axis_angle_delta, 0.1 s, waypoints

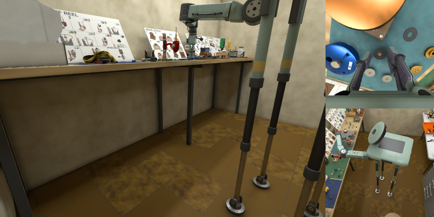R 798 -163 811, 0 0 -100, -59 80 0, 43. Base. Camera -234 861 802, 78 -54 -30, -57 -82 -2

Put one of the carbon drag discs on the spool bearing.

position: 0.0 0.0 -0.8; rotation: -0.18 -0.84 -0.50 0.3
